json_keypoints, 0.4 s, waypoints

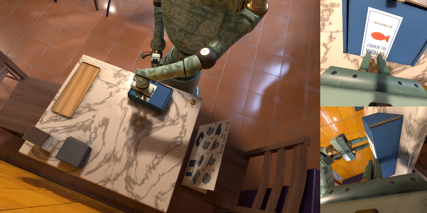R 374 -73 829, 92 35 -18, -19 0 -98, 4. L 515 -69 828, -1 0 -100, -1 100 0, 21. Base. Camera 954 165 1857, -39 -11 -92, -45 89 8
{"right": {"points": [263.6, -114.4, 850.3, 376.3, -72.7, 841.0, 371.9, -72.8, 817.5]}, "left": {"points": [515.7, -68.8, 948.4, 514.5, -49.1, 828.3, 515.1, -89.7, 828.5]}, "base": [0.0, 0.0, 0.000]}

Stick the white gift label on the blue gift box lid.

{"right": {"points": [266.9, -116.1, 838.0, 377.4, -74.9, 813.3, 371.3, -75.1, 794.2]}, "left": {"points": [511.3, -68.2, 939.0, 508.7, -49.1, 818.9, 509.4, -89.6, 819.2]}, "base": [0.2, 0.0, 0.000]}
